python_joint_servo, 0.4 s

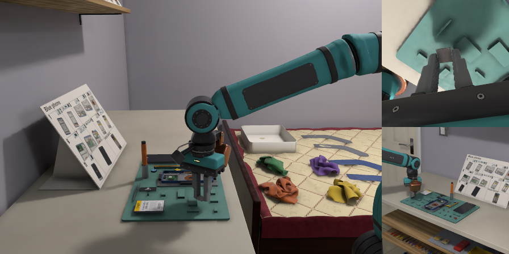R joints -3 -5 117 0 68 122, 578 26 846, 0 0 -100, 88 -48 0, 20. Base. Camera 538 821 1274, 8 -95 -29, -100 -8 -1
arm.servo_j([-0.049, -0.092, 2.050, 0.002, 1.181, 2.123])
arm.gripper.move(0.020)
base.move(0.000, 0.000, 0.000)

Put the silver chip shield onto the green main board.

arm.servo_j([0.105, 0.009, 1.937, 0.000, 1.190, 1.626])
arm.gripper.move(0.018)
